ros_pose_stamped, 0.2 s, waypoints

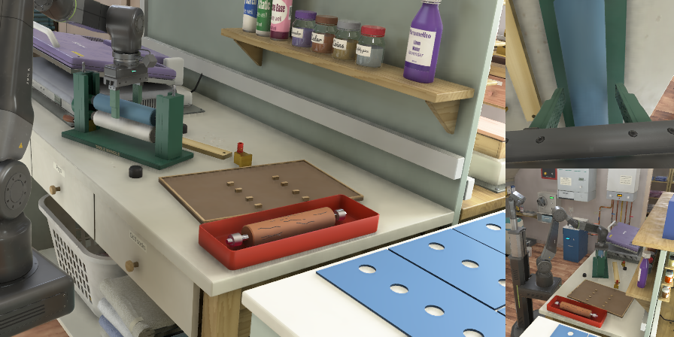R 499 170 101, 0 0 -100, -98 -18 0, 65. Camera -444 -1162 570, 69 64 -35, 70 -71 7
pose: {position: {x: 0.4988, y: 0.1700, z: 0.1006}, orientation: {x: 0.767, y: -0.641, z: 0.001, w: 0.002}}
gripper: {position: 0.0645}

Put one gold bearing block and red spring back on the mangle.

pose: {position: {x: 0.4993, y: 0.1698, z: 0.1108}, orientation: {x: 0.767, y: -0.641, z: 0.001, w: 0.002}}
